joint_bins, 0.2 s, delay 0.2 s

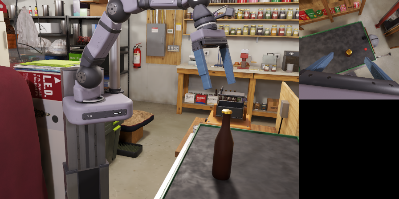R joints -37 23 68 -7 69 -160, 513 306 313, 34 12 -93, 32 -95 0, 128. Torso joints 924. Camera 1147 -241 458, -87 42 -25, 43 90 2

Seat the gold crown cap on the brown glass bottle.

128 127 129 128 128 128 255 128
